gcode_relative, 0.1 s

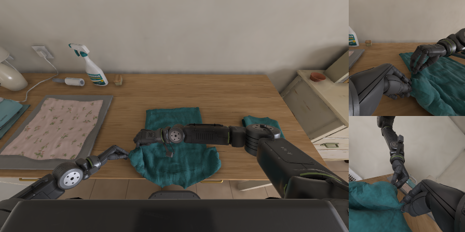R 354 167 852, 0 56 -83, 0 83 56, 0, tips 11 33 105, 19 41 105, 3 42 106, -11 38 102, -23 40 92. L 302 210 847, 0 -70 -72, -100 0 0, 0, tips 13 -41 104, 20 -48 107, 4 -32 100, -11 -39 102, -23 -40 92. Base. Head 0 54. Camera 125 2 1403, 58 0 -81, 0 -100 0

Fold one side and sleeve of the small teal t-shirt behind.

T1 G91 G1 X0.2 Y2.3 Z-5.8 A-1.2 B-0.4 C0.0 S0.0
T2 G91 G1 X-1.8 Y3.8 Z-3.0
